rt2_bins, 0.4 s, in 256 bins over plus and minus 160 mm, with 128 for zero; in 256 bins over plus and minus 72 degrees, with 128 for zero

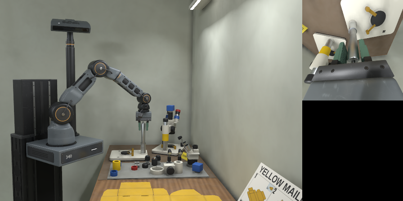R 280 443 986, -1 0 -100, -80 -59 1, 35. Base. Camera 1277 -910 1306, -57 82 -9, 82 57 1

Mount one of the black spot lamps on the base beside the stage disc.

0 128 128 136 128 128 128 161 128 128 128
